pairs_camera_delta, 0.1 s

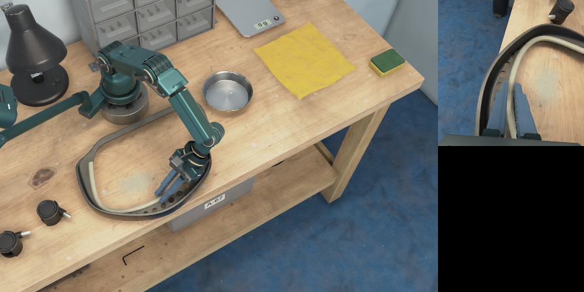R -148 126 1288, -58 67 47, -61 -73 29, 11. Camera 1194, 4 -53 -84

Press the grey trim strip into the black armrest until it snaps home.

position x=+0 y=+0 z=+0 grip=-2
